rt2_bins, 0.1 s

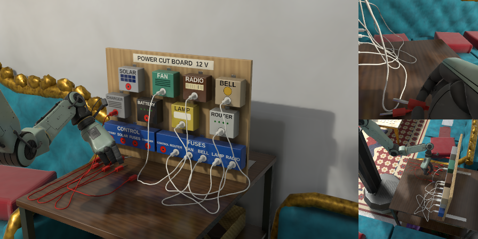R 636 -12 78, 42 -22 -88, -55 -83 -6, 1, tips 22 42 128, 24 69 131, 8 54 76, -13 51 67. Base. Camera -471 -949 694, 81 50 -31, 52 -85 -1

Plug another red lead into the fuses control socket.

0 117 122 129 126 129 138 255 128 128 128 128 128 128 128 128 128 128 128 128 128 128 128
